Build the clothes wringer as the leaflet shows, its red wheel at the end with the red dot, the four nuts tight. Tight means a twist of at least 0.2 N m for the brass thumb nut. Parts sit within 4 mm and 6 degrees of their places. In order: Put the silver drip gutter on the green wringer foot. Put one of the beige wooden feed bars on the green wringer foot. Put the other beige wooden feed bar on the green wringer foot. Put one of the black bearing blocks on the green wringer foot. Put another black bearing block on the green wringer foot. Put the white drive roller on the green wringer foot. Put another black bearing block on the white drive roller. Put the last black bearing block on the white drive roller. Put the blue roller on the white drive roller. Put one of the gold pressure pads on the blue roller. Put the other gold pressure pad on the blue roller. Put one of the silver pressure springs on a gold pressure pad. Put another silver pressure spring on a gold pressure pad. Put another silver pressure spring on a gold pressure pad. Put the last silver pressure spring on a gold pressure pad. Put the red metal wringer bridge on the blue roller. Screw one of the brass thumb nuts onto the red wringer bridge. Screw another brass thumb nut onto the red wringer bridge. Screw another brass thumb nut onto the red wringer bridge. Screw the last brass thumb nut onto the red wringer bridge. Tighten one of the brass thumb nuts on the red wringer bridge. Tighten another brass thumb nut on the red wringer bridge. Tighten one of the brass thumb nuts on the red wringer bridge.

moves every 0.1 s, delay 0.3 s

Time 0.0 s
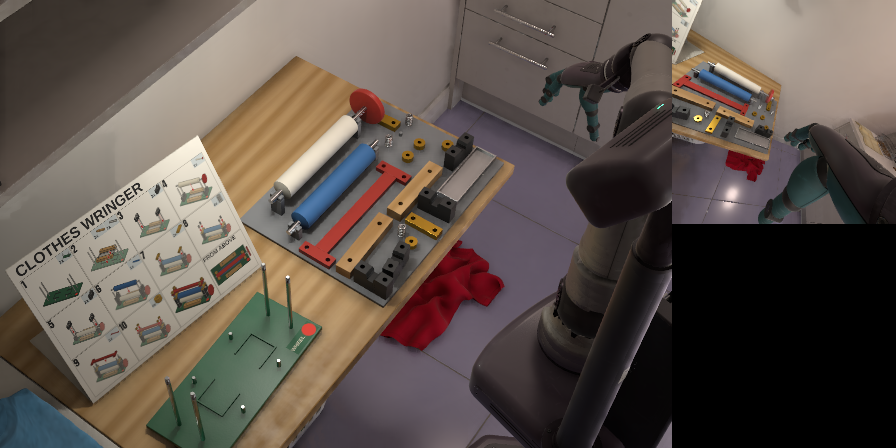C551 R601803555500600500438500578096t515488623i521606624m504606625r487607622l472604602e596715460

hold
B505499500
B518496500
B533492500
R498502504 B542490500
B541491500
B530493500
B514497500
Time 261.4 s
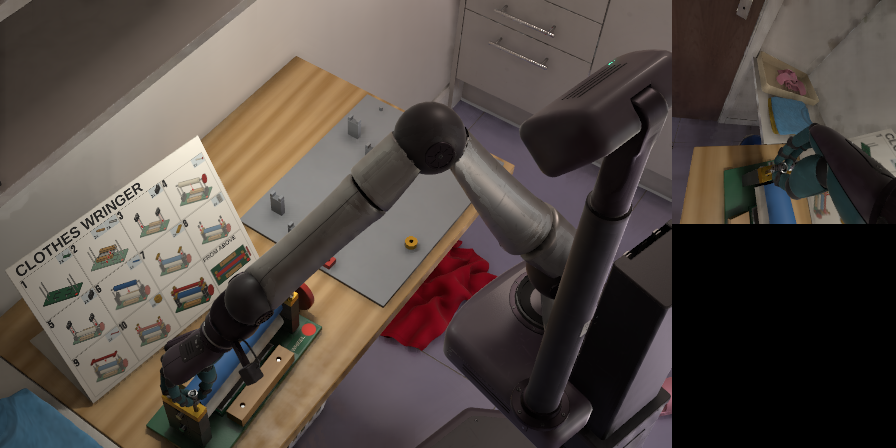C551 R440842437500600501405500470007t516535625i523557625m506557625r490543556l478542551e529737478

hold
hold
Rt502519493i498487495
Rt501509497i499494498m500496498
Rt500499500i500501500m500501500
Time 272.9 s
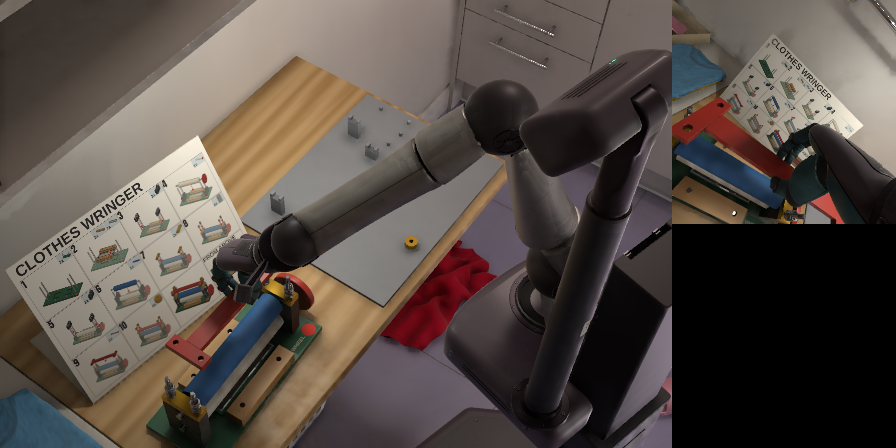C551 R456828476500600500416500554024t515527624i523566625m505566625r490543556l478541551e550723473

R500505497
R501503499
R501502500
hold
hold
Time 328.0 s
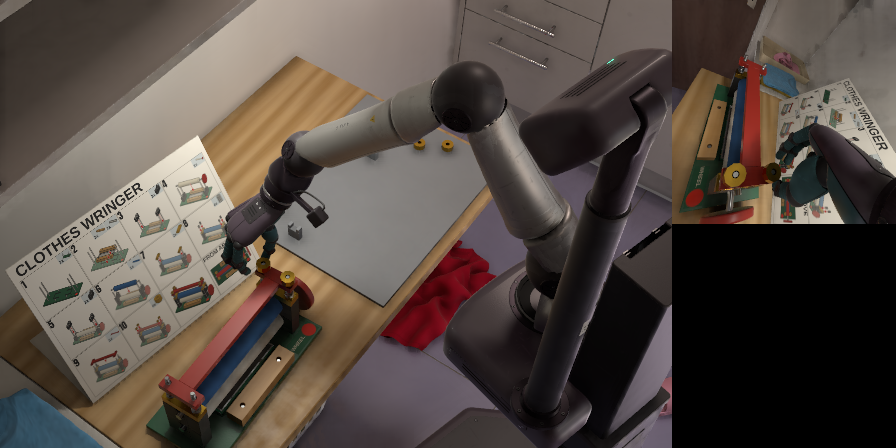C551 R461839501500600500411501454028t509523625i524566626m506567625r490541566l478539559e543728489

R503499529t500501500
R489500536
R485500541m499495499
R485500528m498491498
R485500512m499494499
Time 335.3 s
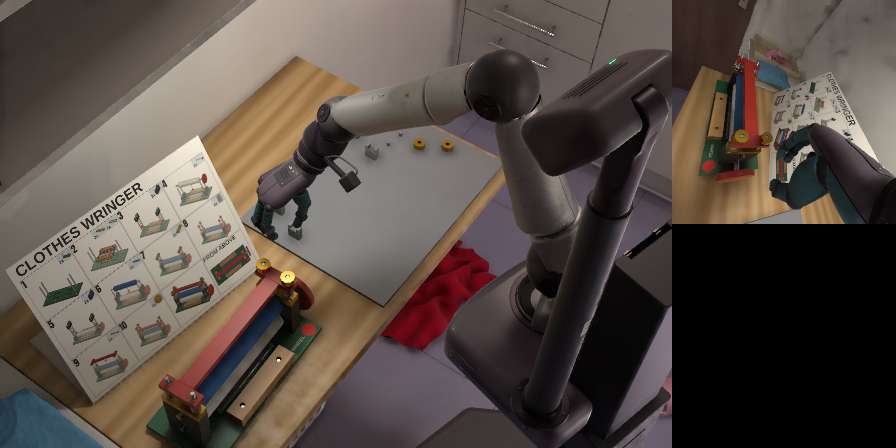C551 R476831517500600500408500461031t515524624i523570625m507569626r490541566l478539559e554723490

R543521558500509500500
R543520558500509500500
R543520558500509500500
R543521558500510500500
R543521558501510500500
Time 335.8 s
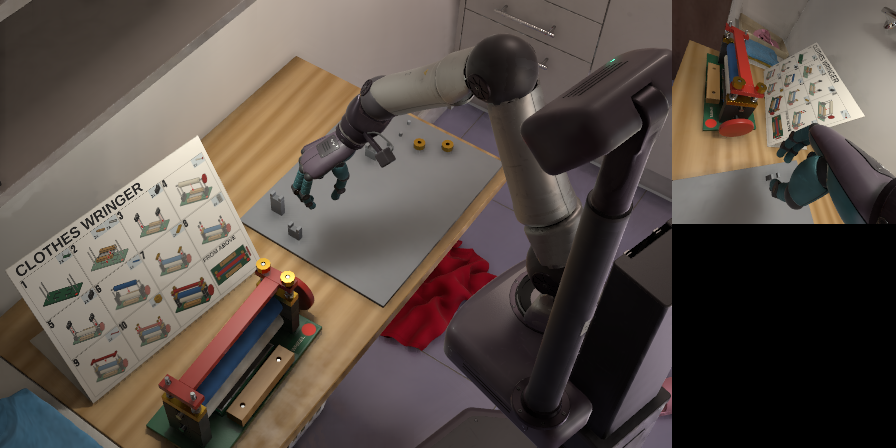C551 R491838538500600500404500471031t515524624i523570625m507569626r490541566l478539559e555725501

R543521558501510500500
R543520558501509500500e506521538
R543521558500509500500e507524539
R543521558500509500500e509526540
R542521558500509500500e509528539
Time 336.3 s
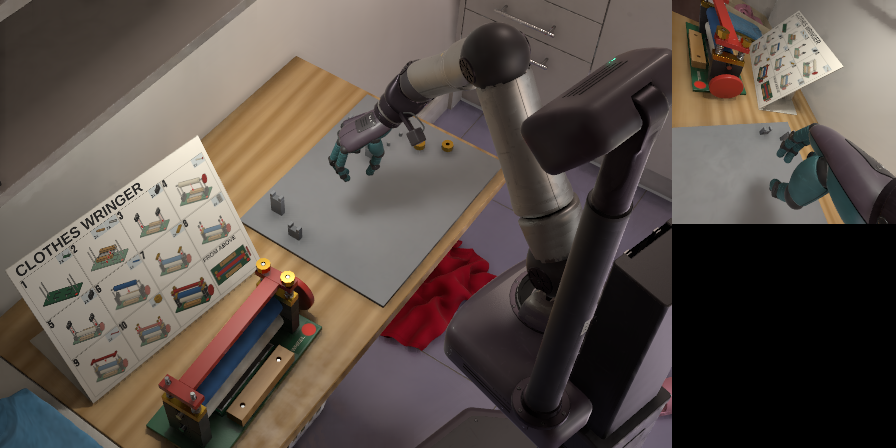C551 R509847564500600500401500485031t515524624i523570625m507569626r490541566l478539559e554732514

R542520558500509500500e510529539
R541520557501508500500e511531538
R540520554501508500500e513532536
R536520549501507500500
R531520541500506500500
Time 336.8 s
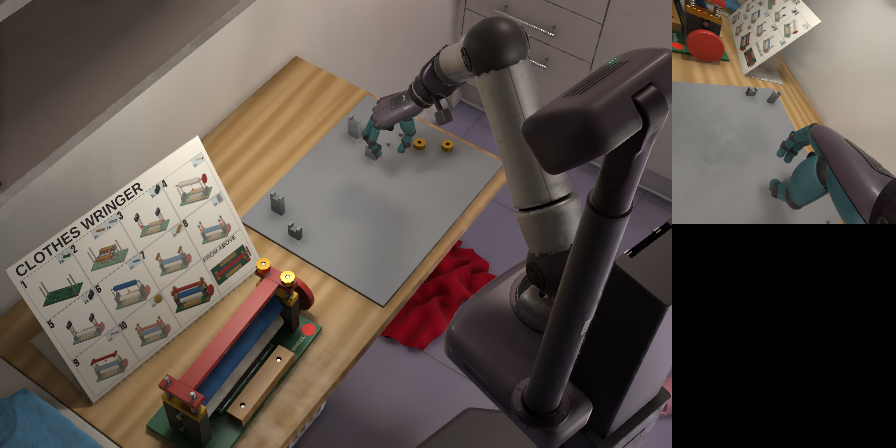C551 R526856587500600499400500498031t515524624i523570625m507569626r490541566l478539559e558742530

R524519532500505500500
R517518522
R511515513
R506512506
R503508502
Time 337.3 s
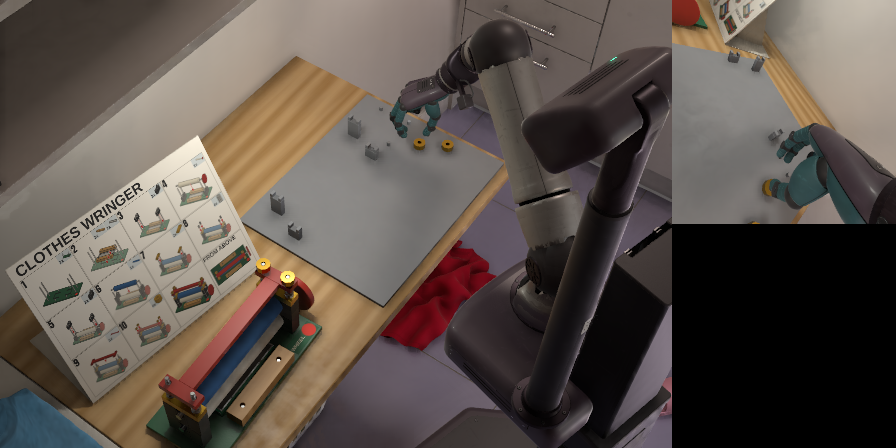C551 R539864607500600499400500507031t515524624i523570625m507569626r490541566l478539559e562755543

R501505500
R500503499
hold
R500501499
hold
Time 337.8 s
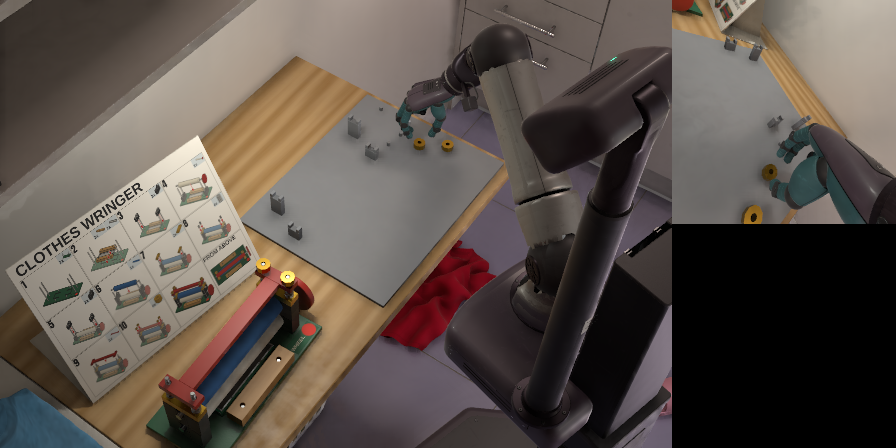C551 R542869610500600499400500508031t515524624i523570625m507569626r490541566l478539559e564759546

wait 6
R500499499
hold
hold
R500507498500498500500
R500515498500496500500
R500521498
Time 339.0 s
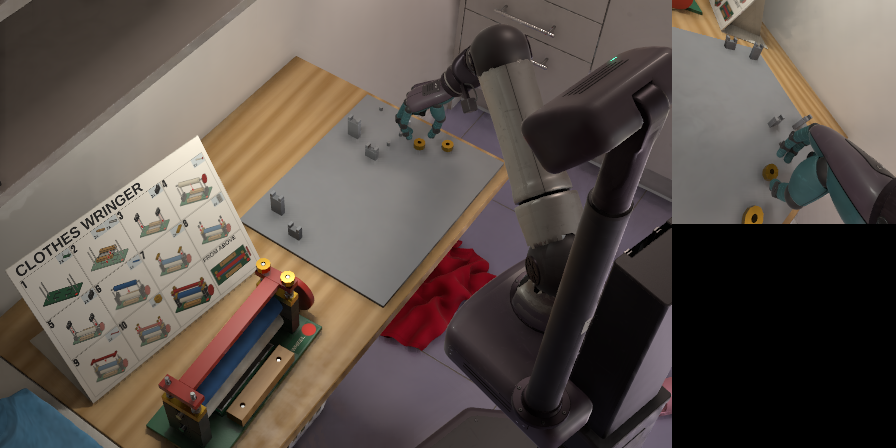C551 R542870610500600500400500508031t515524624i523570625m507569626r490541566l478539559e564760546

R500520499
R500513499
hold
R500502499
hold
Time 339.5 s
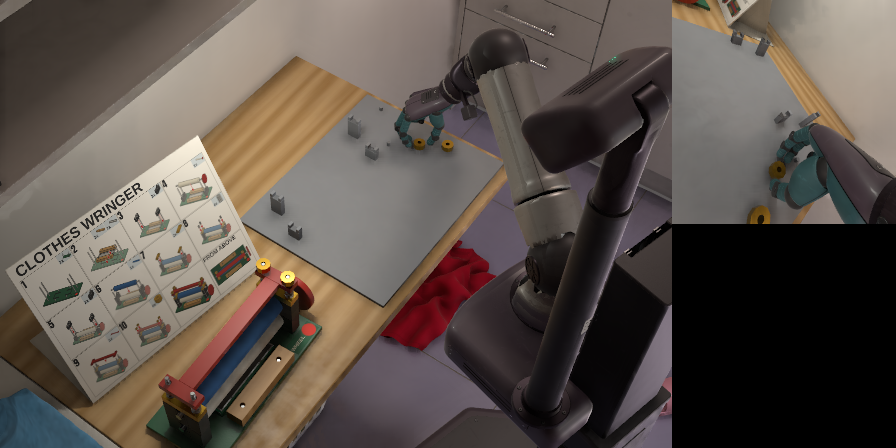C551 R542876610500600499400500505031t515524624i523570625m507569626r490541566l478539559e563764549

hold
hold
Rt500505500i500495500m500494500
hold
Ri500495500m500494500
Rt500504501i500495500m500496500
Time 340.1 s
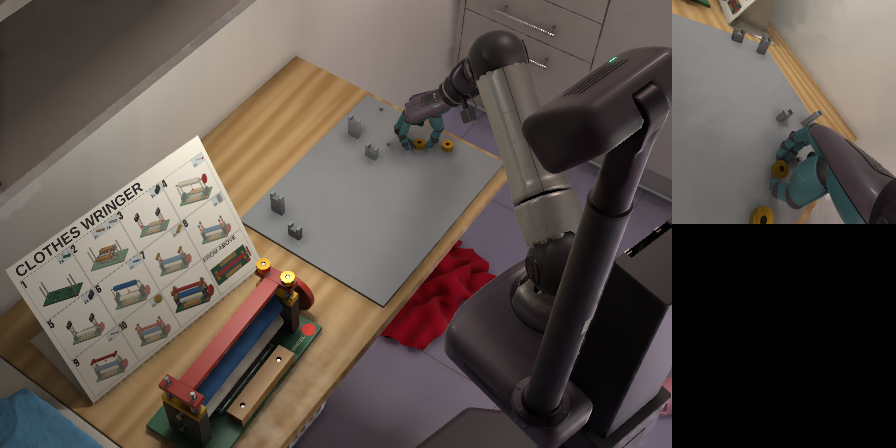C551 R542877610500600500400500505031t515524624i523570625m507569626r490541566l478539559e563765549

Rt500506499i500497499m499496498
Rt502522492i499490496m499489494r500500497l501500498
Rt504535484i498484494m499482491
Rt504536483i497483494m499482491r500500497l501501497
Rt502529488i497486495m499483493r500500497
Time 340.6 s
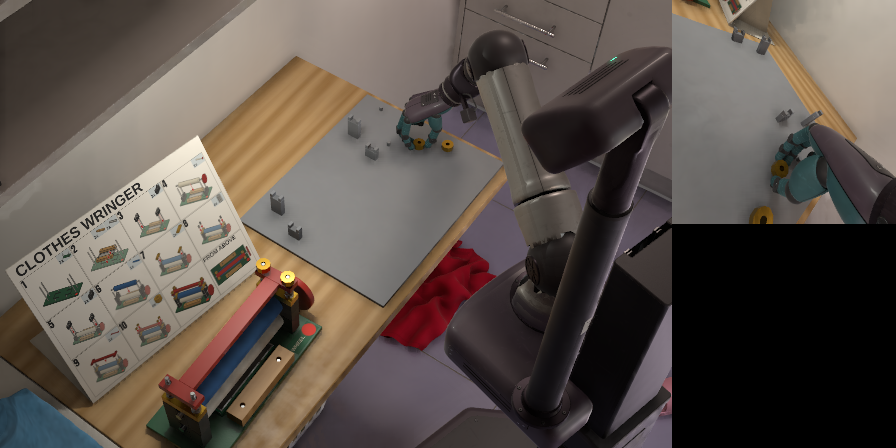C551 R542877610500600500400500505020t515528625i524563625m506563626r490541566l478539559e563765549

R501498499t501526489i498487495m499484493r500500497l500500498
R501491499t501524491i498487496m500485494r500500497l500500498
R500479498t501522492i498489496m500486494r500500497l500500498
R498464496501499500500t500521493i498490497m500487495l500501498
R496449492501497500500t500519493i499491497m500488495r500501497l500501498e500468481
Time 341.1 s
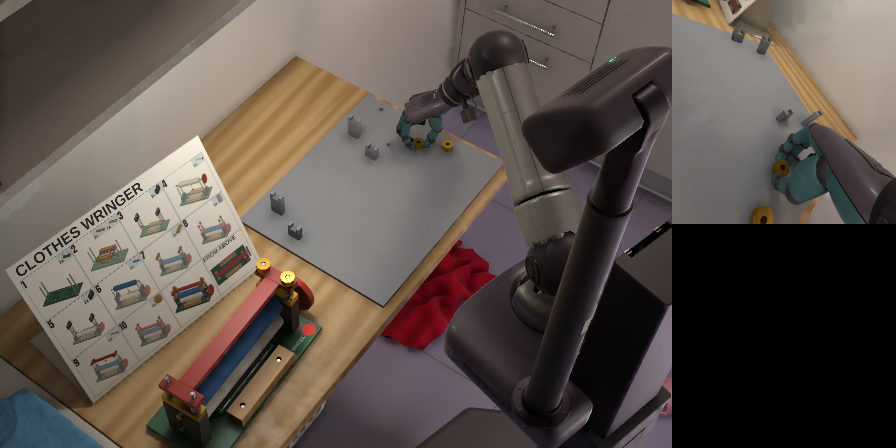C551 R542877610500600499400500505016t516531624i524562625m506563625r490540561l479540555e563765549

R493440486500495500500t500518494m499489495l500501498
R488436477500493500500t500517494i499492497
R482440468500492500500t500519493m499488495r499501499l500501499
R476447458500491500500
R472457450499491500500t502526490i498489496m500486493r500501499
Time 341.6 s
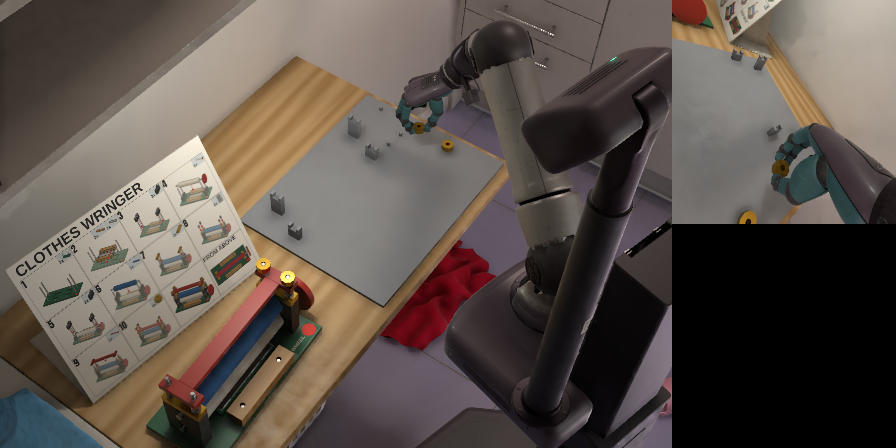C551 R540860607500600500400500501017t516530624i524562625m506563625r490541557l478541552e563755543

R468466444499490500500m500486494r500501499
R466475440499490499500t502528489i498488496m499484493
R464482438500490500500t503531487i498486495m499483492e496473461
R464488437500490500500t503534484i498484494m499481490e498476463
R464490437500489500500t502527489i498488496m500484493r500501499
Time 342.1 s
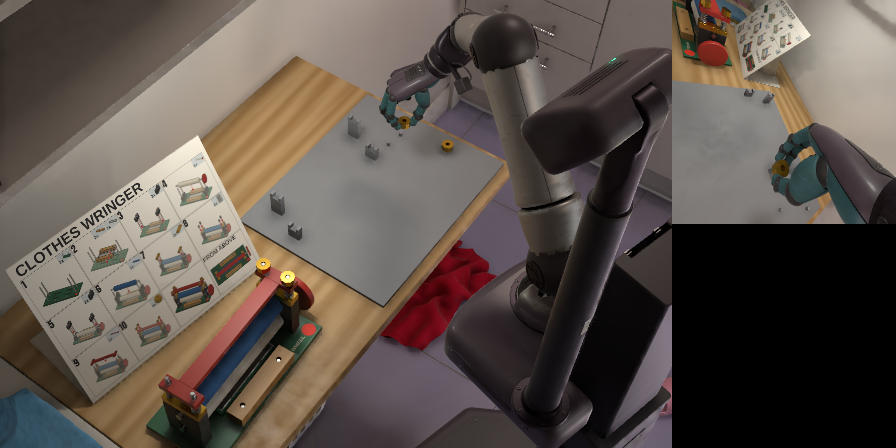C551 R531843592500600500400500490016t515530624i523561624m507562625r490542556l478542551e560739527

R464491436499489500500t501522492i498492497m499487494
R464491436499489500500t501521493m498487495
R464492436499489500500t501519494i498493498m498488495
R464492436500489500500t501518494m499489495
R464491436500488500500t501518494i499493498
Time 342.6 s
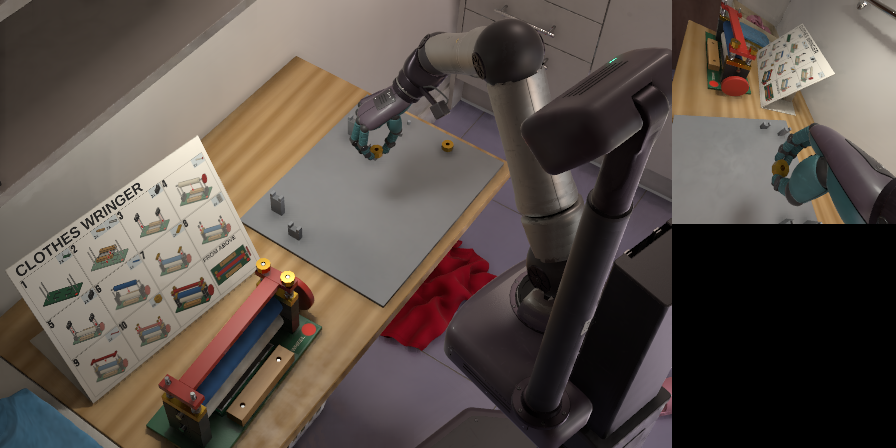C551 R515837565500600500403500475016t515530624i524561625m507563625r490543555l478542551e559729512

R464491436500488500500
R464491437500489500500t501520493i499492497m500488494
R464492437500489500500t501521493i498491497m500487494
R464491437500489500500t501522492
R465492436499488501500t501523492
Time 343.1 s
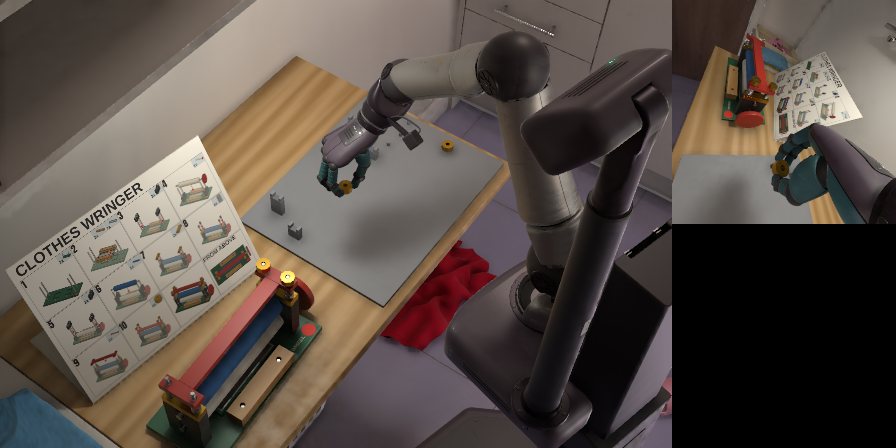C551 R500834539500600500409501459017t515530624i524562625m506563625r490543555l478542551e558724499

R465491437499489501500i499491497
R465491436499489501500
R464491437500489500500
R464491436500489500500
R464491436500489500500t502522492e489503490
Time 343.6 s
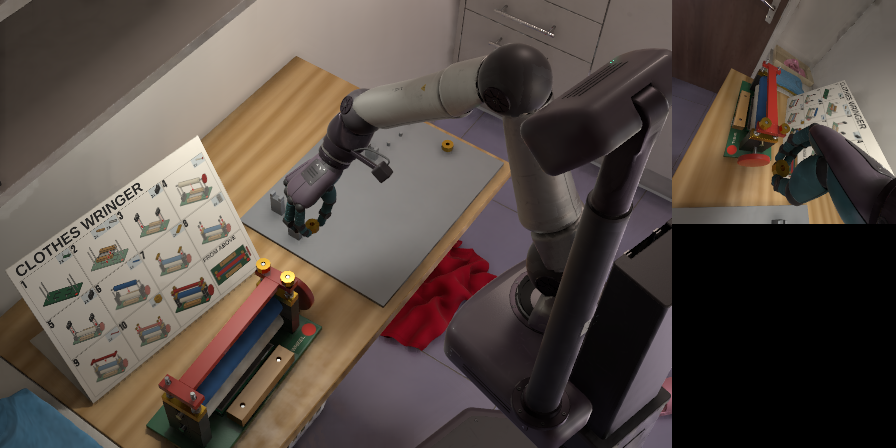C551 R485831514500600500416500446017t515530624i524561625m507562625r490543555l478542551e558722491

R465491437500489501500
R465491437500489501500
R465491437500489501500
R464491436500490501500
R464491436500490501500
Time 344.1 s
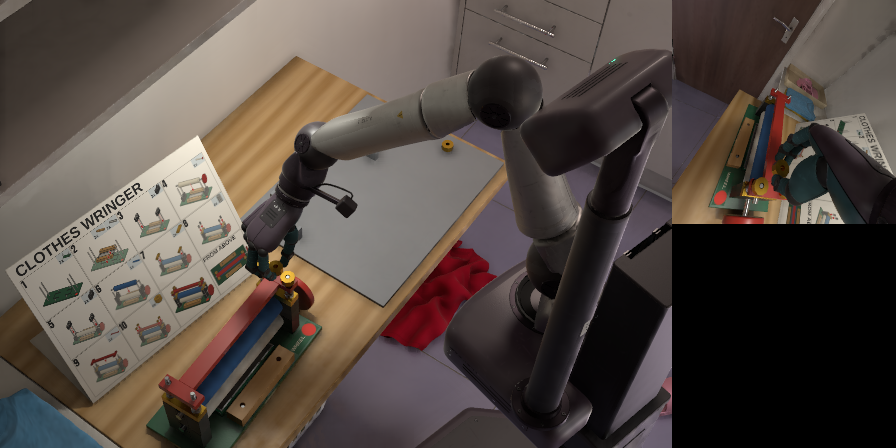C551 R470828488501600500425501433016t515530624i524561625m507562625r490543555l478542551e554722485

R465491436500490500500
R465492436499490500500
R466495438499491500500
R467499440500491501500
R470504446500492501500
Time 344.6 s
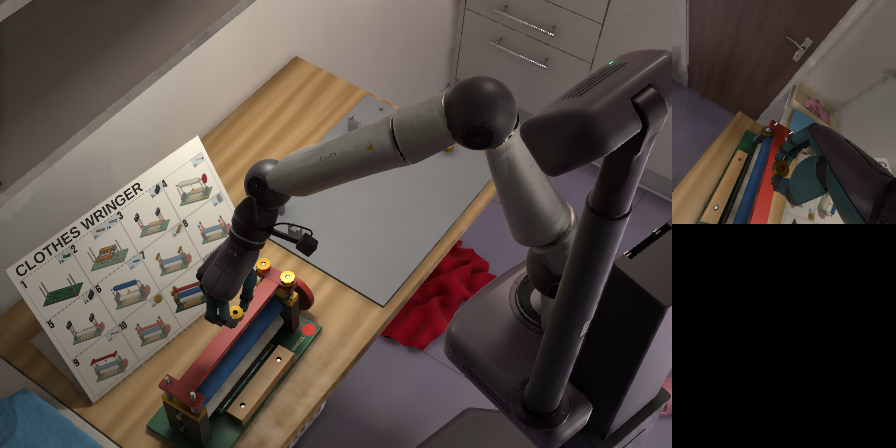C551 R455824463501600501436501423016t516530624i524561625m507562625r490543555l478542551e545726479

R475510454500493501500
R482515466e476519491
R489518479t502525491i498490497m499486494
R495516489t501522492i498492497m499487494
R499512496
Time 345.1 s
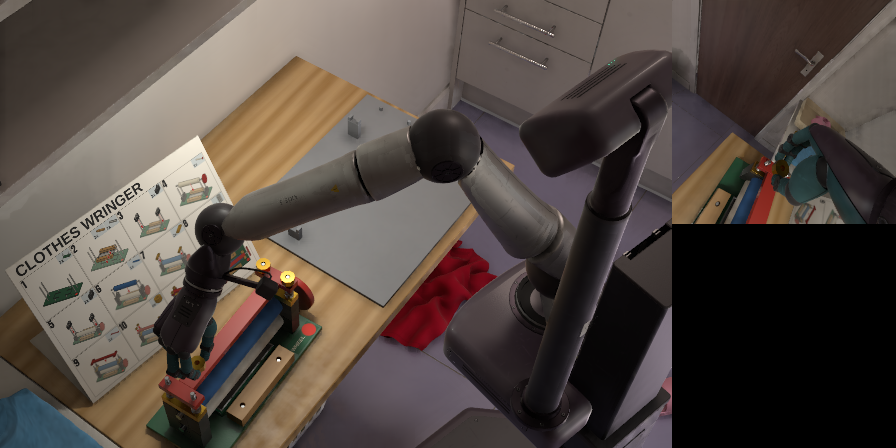C551 R442826441501600500445501416016t516530624i524561625m507562625r490543555l478542551e533733471

R500508498
R501505499
hold
R502501500
hold
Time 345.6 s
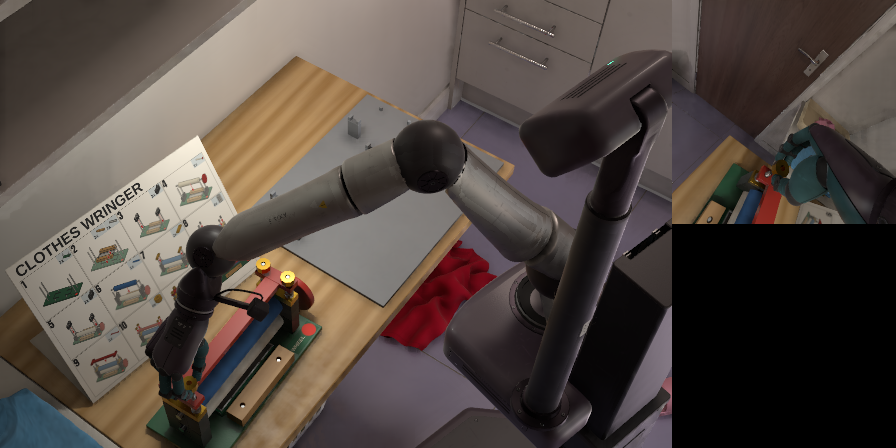C551 R439832437500600500446500416017t515530624i523561625m507562625r490543555l478542551e528737470

R502500500t502523492i499491497
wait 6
R502499501
hold
hold
hold
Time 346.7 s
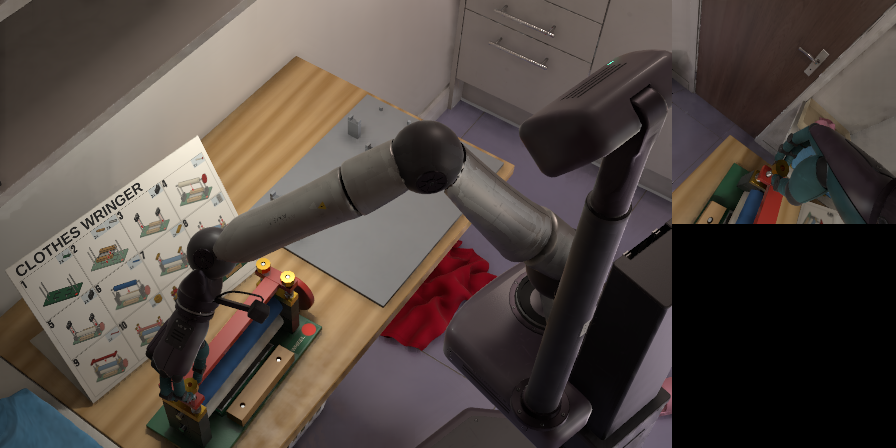C551 R439832437500600500446500416016t516530624i524561625m507562625r490543555l478542551e528737470

hold
R502500500
R502502500
R502505500
R502506501
R502506501
R502506501
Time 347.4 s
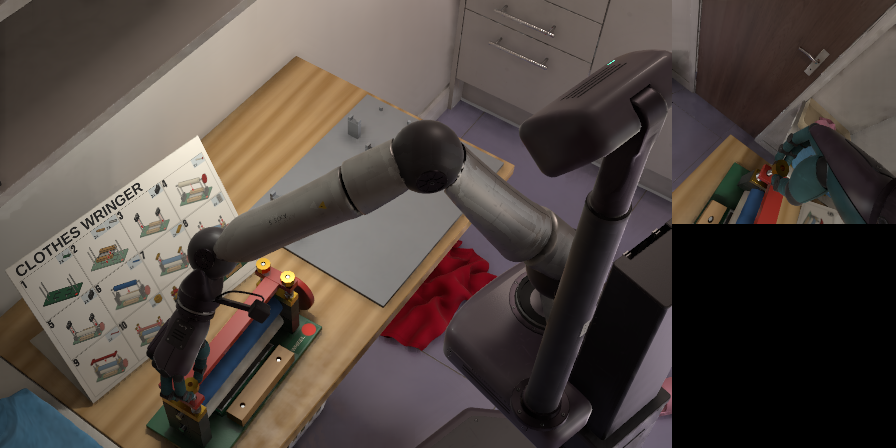C551 R439833437500600500446500416016t516530624i524561625m507562625r490543555l478542551e528737471

R502506500
R501506500
R501506499
R501508500t502526490i498491497m498485493
R501499500t503531487i497488496m498483492
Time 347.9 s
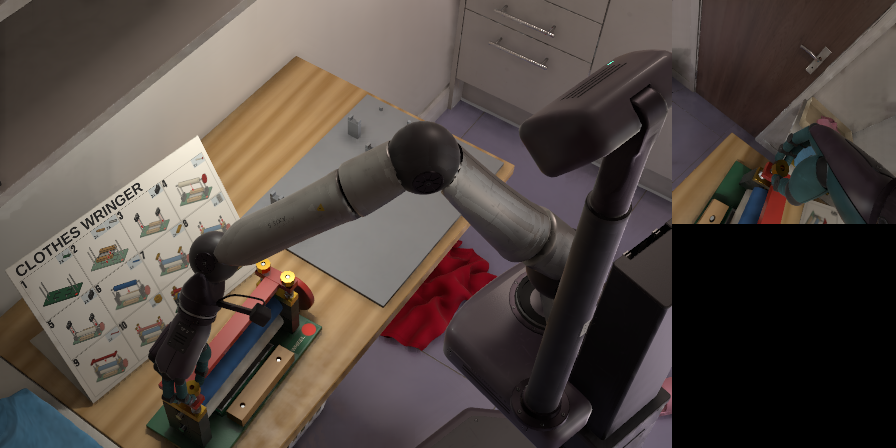C551 R440836437500600500446500416016t516530624i524561625m507562625r490543555l478542551e527738471

Rt503532486
hold
hold
Rt501530487i499486495
hold
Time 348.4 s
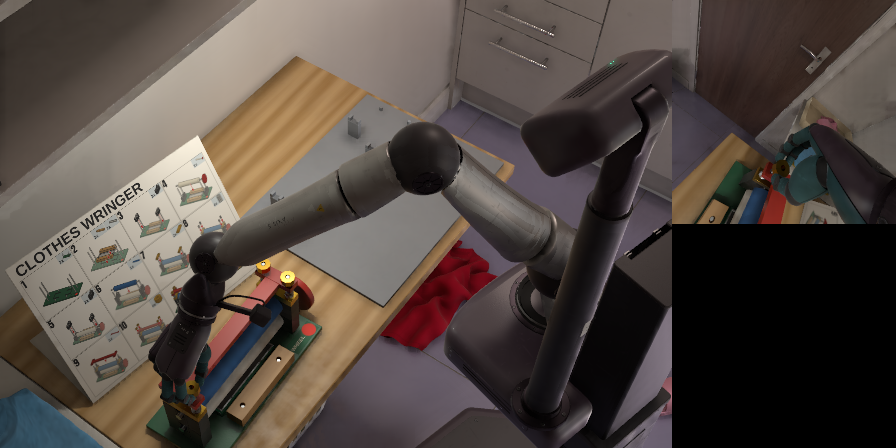C551 R439836437500600500446500416016t516531624i523562625m505562625r490543555l478542551e527739471

R502498500t500525490i499489496m500485493l500500499
R502497500t499519494i498492498m501488495
Rt499518494
hold
R502499500501499500500t499518494i499493498m499489496l500500501
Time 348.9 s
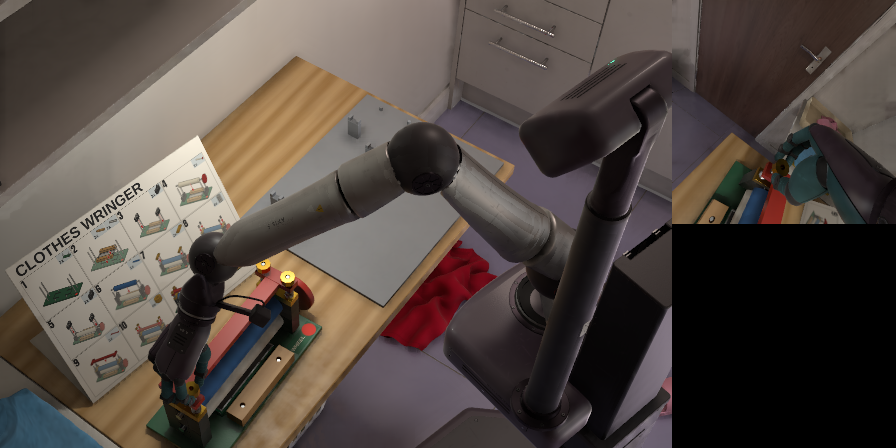C551 R439836437500600500446500416016t516531623i524562625m505562625r490543555l478542550e527739471

R501500500i499494498
R501501500m499489495
R500501500m500488495l501500500
R501501499t501519493i499493497m500487494
Rt501522492i498492497m500486494
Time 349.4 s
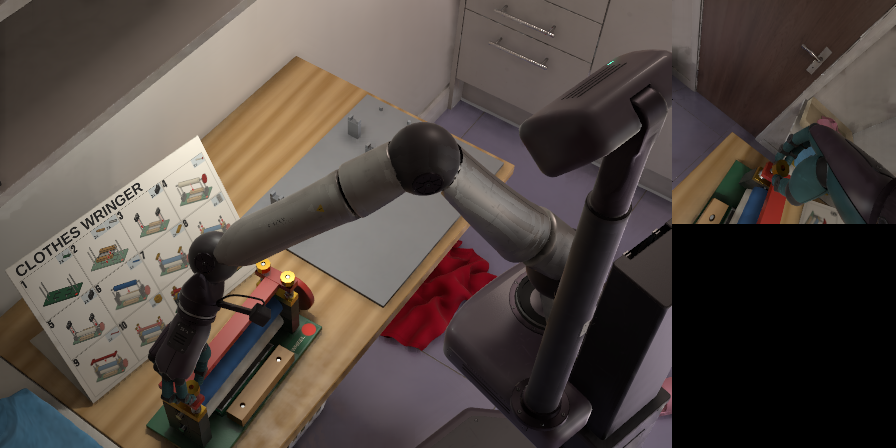C551 R440836437500600501446501416017t515530624i524561625m506563626r490543555l478542551e527738470

R502501498t502526490i498490497m499485493
Rt503531487i498488496m499483492
R503501498t503532486i498487495m498482491
R503501499
R504501500t503531487i498488496
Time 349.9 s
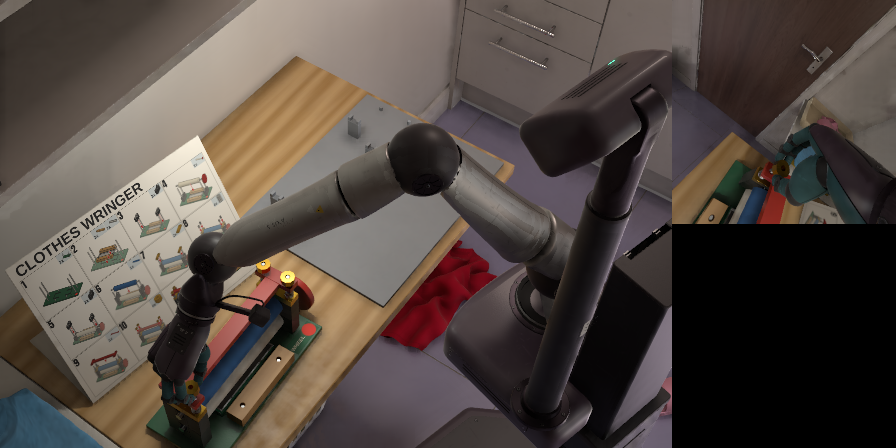C551 R439836437500600501447501415016t515530624i523561625m507562625r490543555l478542551e527739470

Rt503530488i498489496m500483492
R503501501t503529488
Rt503527489i498490496m501484492
R502502502t502526490i498490497m501484493
R501502502t502525490m501485493
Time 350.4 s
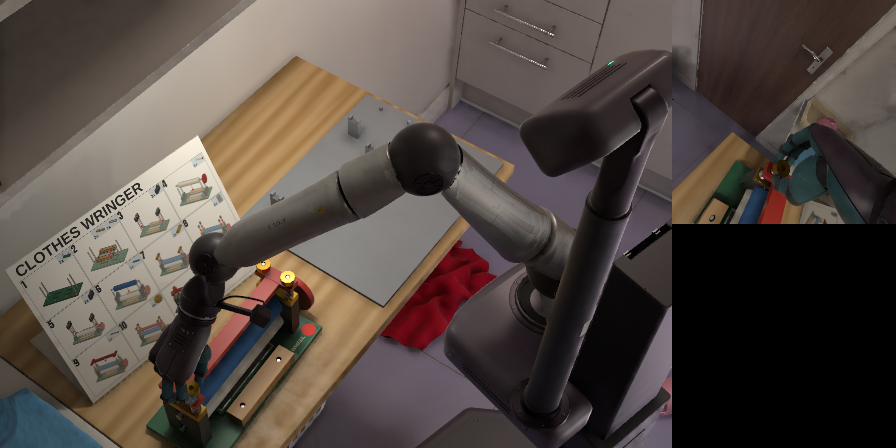C551 R440836437500600501447501416015t515531623i523561625m504562625r490543555l478542551e527738470

Ri499490497
R501504500t502524491
R502506500i498490497m498485494
R501499500500500500500i498491497
R502499500
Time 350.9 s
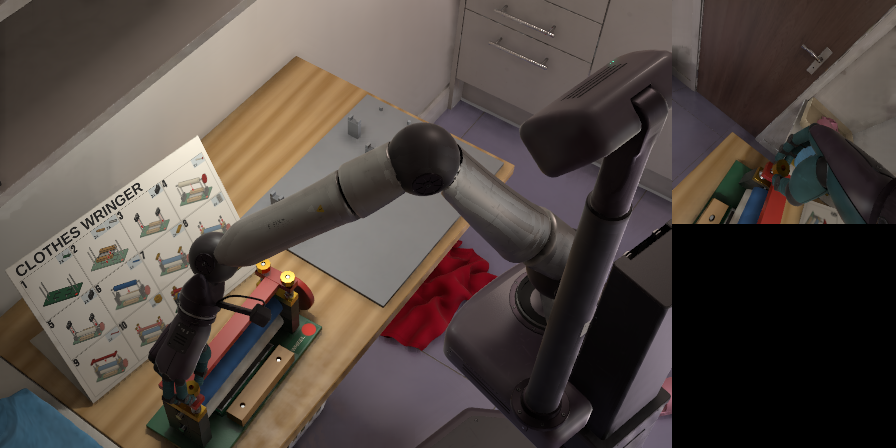C551 R440836437500600501447501415016t515531623i524561625m507563625r490543555l478542551e527738470

hold
hold
hold
hold
hold
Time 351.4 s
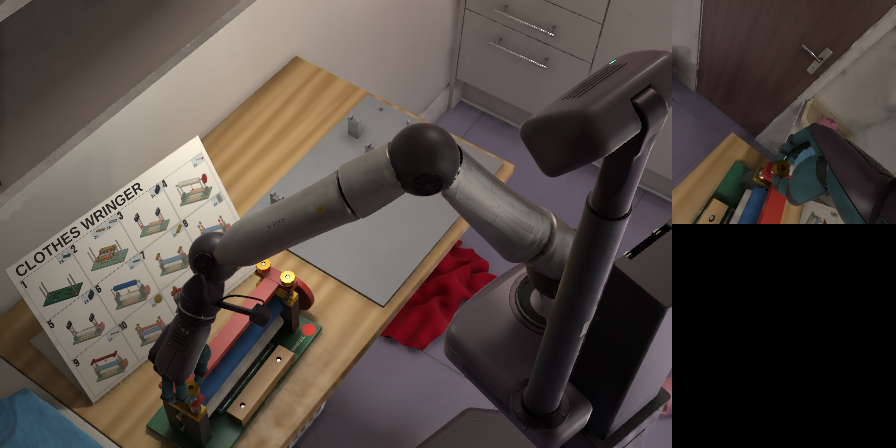C551 R440836437500600501447500415016t515531623i523561625m505563626r490543555l478542551e527739470

R502499500
R502498500
R502498500500500501500t501522492
R502498500500500502500t500516495i499494498m501488495
R501499500
R500500501500500502500
Rm499489495
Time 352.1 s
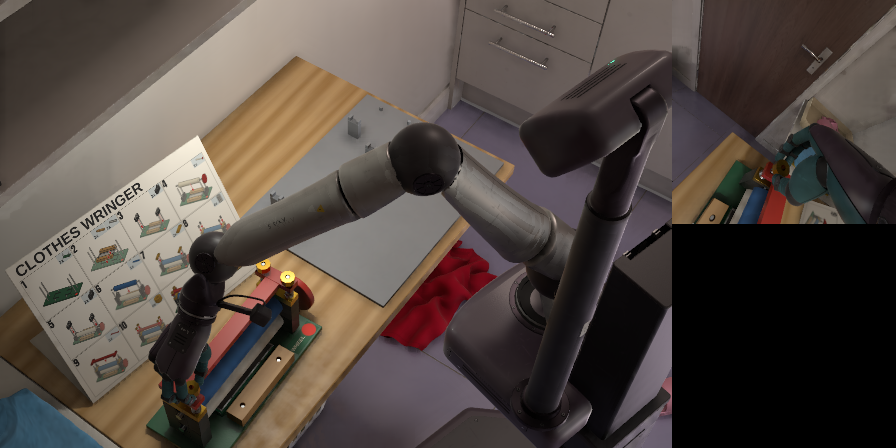C551 R440836437500600501447501415016t515531623i523561625m505563626r490543555l478542551e527738470

R500501499t501519494m499488495
R501500498t501521493i499493498m499487494
R501500497
R503500497
R504500497
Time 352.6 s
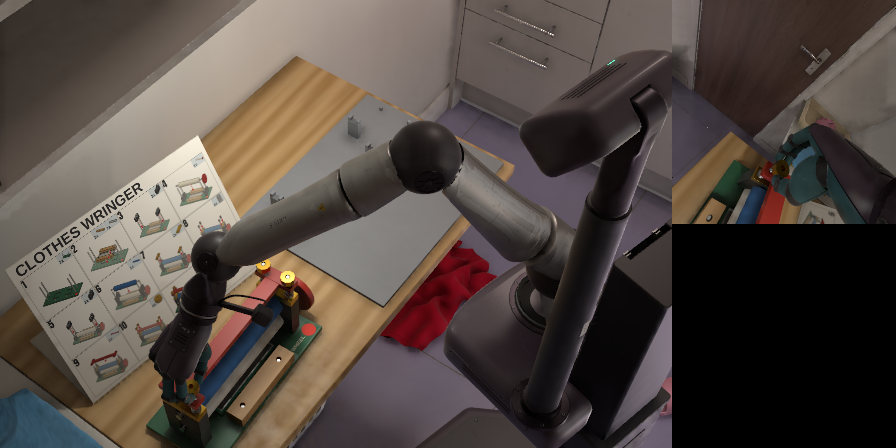C551 R439836437498600501447499416017t515530624i524561625m507563626r490543555l478542551e527738471

R505500498t502524491i498492497m499486493
R504500500t502521493i498493498m499487495
R504499502
R504500503t502523492i499492497m499486494
R503500503t503525490i499490496m499484492
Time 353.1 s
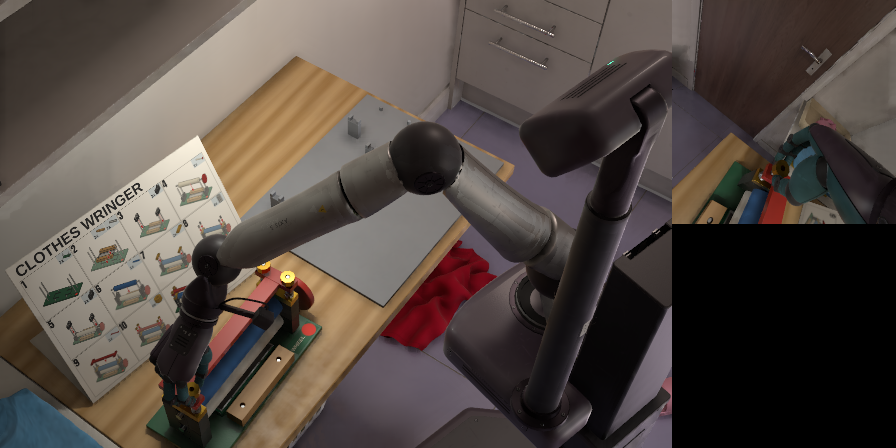C551 R440836436498600501447499415017t515530624i524561625m507562625r490543555l478542551e527738470

R502500503t503527490i498488496m499483492
R501500503t503527489i498488496m499482491
R500500503t503528488i498487495m499481491
R500502502t503526489i498488495m499482491
R501504500t503525490i498488496m498483492
